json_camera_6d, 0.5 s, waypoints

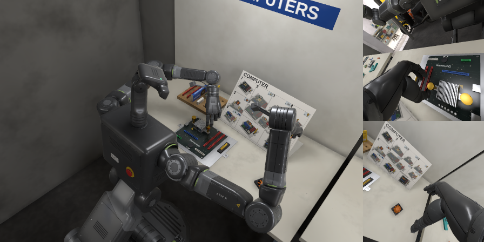R 361 74 1049, -1 72 69, 69 -50 53, 96, tips 15 -12 123, 21 106 124, 4 106 125, -13 107 122, -28 104 102. L 139 0 1455, -1 72 69, 0 -69 72, 34, tips 15 -22 124, 24 -72 126, 6 -72 125, -9 -40 66, -22 -39 60. Base. Camera 1110, 1 -72 -69
{"right": {"position": [0.361, 0.074, 1.049], "rotation": [-0.724, -0.481, 0.494, 0.689, -0.495, 0.529], "gripper": 0.096, "thumb": [0.015, -0.012, 0.123], "index": [0.021, 0.106, 0.124], "middle": [0.004, 0.106, 0.125], "ring": [-0.013, 0.107, 0.122], "little": [-0.028, 0.104, 0.102]}, "left": {"position": [0.139, 0.000, 1.455], "rotation": [-1.000, -0.004, -0.004, 0.000, -0.691, 0.723], "gripper": 0.034, "thumb": [0.015, -0.022, 0.124], "index": [0.024, -0.072, 0.126], "middle": [0.006, -0.072, 0.125], "ring": [-0.009, -0.040, 0.066], "little": [-0.022, -0.039, 0.060]}, "base": [0.000, 0.000, 0.000]}

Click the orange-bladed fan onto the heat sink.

{"right": {"position": [0.361, 0.074, 1.049], "rotation": [-0.725, -0.480, 0.494, 0.689, -0.496, 0.528], "gripper": 0.096, "thumb": [0.015, -0.012, 0.123], "index": [0.021, 0.106, 0.124], "middle": [0.004, 0.106, 0.125], "ring": [-0.013, 0.107, 0.122], "little": [-0.028, 0.104, 0.102]}, "left": {"position": [0.140, 0.000, 1.455], "rotation": [-1.000, -0.004, -0.004, 0.000, -0.691, 0.723], "gripper": 0.034, "thumb": [0.015, -0.023, 0.124], "index": [0.024, -0.072, 0.126], "middle": [0.006, -0.072, 0.125], "ring": [-0.010, -0.039, 0.064], "little": [-0.021, -0.039, 0.059]}, "base": [0.004, -0.005, -0.101]}
